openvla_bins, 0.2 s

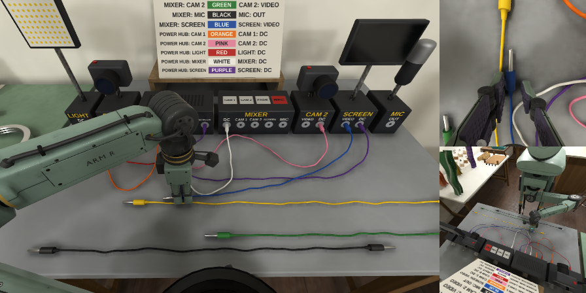R -94 118 553, -5 70 71, -9 -71 69, 23. Base. Head 0 46. Camera 1322, 0 -70 -72

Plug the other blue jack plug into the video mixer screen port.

128 128 128 129 128 128 1 128 128 128 128 128
